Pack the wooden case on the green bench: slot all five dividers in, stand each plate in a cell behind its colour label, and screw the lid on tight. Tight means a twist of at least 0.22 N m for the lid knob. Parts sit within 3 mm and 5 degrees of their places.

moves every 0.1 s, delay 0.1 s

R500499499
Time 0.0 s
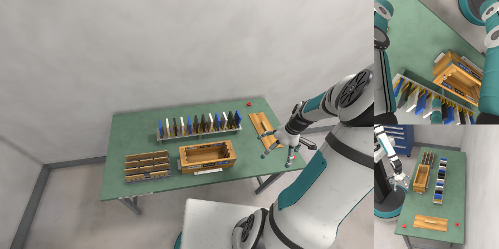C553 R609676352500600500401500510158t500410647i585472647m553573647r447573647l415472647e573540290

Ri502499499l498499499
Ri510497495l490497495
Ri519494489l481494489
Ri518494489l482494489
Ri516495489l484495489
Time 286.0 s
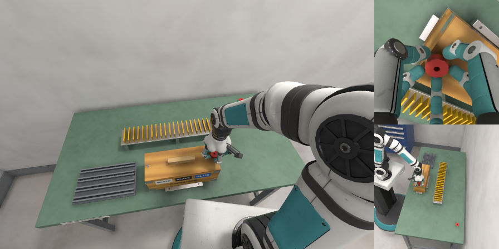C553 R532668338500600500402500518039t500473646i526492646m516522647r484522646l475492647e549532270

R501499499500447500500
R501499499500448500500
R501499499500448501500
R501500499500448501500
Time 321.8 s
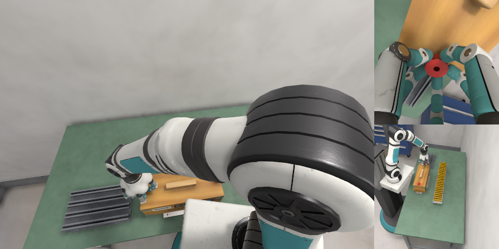C553 R459667299500600501464501407028t500478646i520493646m513517646r487518646l480493646e527535267

R501499500500552500500
R501499500500552501500
R501499500500552501500
R501499500500552500500
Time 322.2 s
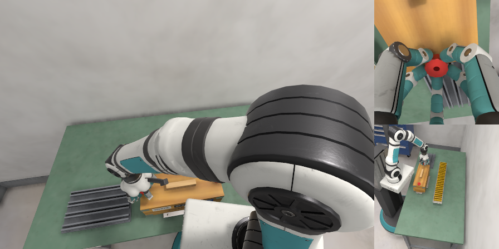C553 R459667299500600501409500459028t500478646i520493646m513517646r488518646l480493646e527535267

R501499500500551500500
R501499500500551500500t500508496i490504495m495490495r504490495l511503495
R501499500500552501500
R501499500500552501500
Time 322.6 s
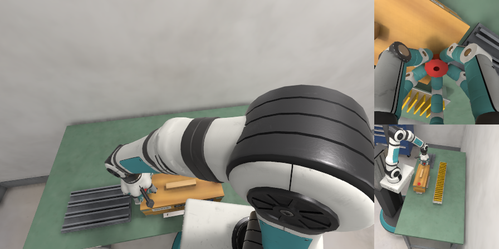C553 R459667299500600501407500535028t500478646i520493646m513517646r487518646l480493646e527535267

R501499500500552500500
R501499500499552500500
R501499500500551501500
R501499500500551500500
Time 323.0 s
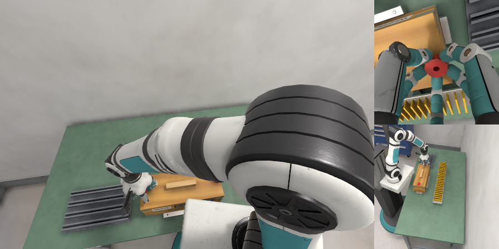C553 R459667299500600500459500591028t500477646i520493646m513517646r487518646l480494646e527535267

R501499500500552500500
R501499500500552500500i491506495m494491495
R501499500500551501500
R501499500500551501500
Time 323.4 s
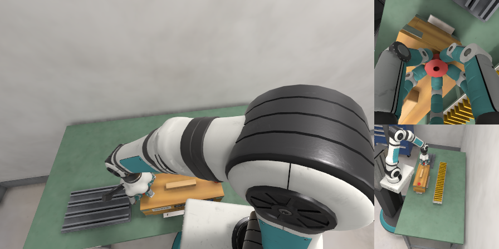C553 R459667299500600500535500594028t500477646i520493646m513517646r487518646l480493646e527535267

R501499500500552500500
R501499500500552500500
R501499500500552500500
R501500500500551500500
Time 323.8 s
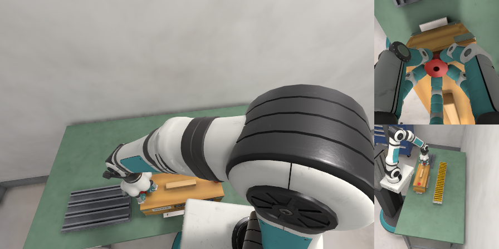C553 R459667299500600500591500542028t500478646i520493646m512517646r487518646l479493646e527535267

R501500500500546500500
R501500500500538500500
R501500500500524500500
hold
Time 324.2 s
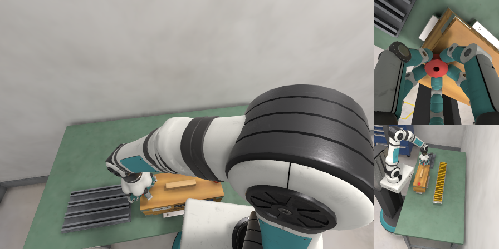C553 R459667299500600500598500480028t500478646i520494646m512517646r487518646l480493646e527535267

hold
R501499500500501500500t500507497i491504496m495492496l511502495
R501500500500500500500t500503498i496502498m498496498r502496498l505501498
R501500500500487500500t500499500i501500500m501500500r500501500l499500500
